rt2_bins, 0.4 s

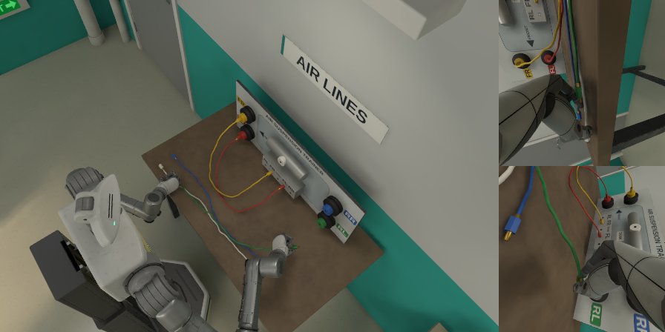R 613 -304 878, 61 -29 -74, 39 92 -5, 1, tips 17 39 135, 17 63 137, 7 49 67, -11 47 60. L 386 343 792, 18 82 -54, -98 22 0, 25, tips 14 -22 134, 16 -80 135, 7 -47 80, -11 -43 71. Base. Camera 131 -603 2493, 31 39 -87, 80 -61 1

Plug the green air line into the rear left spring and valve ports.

0 128 128 128 128 128 128 255 128 128 128 128 128 128 128 128 128 128 128 128 128 116 129 128 128 128 194 128 128 128 128 128 128 128 128 128 128 128 128 128 128 128
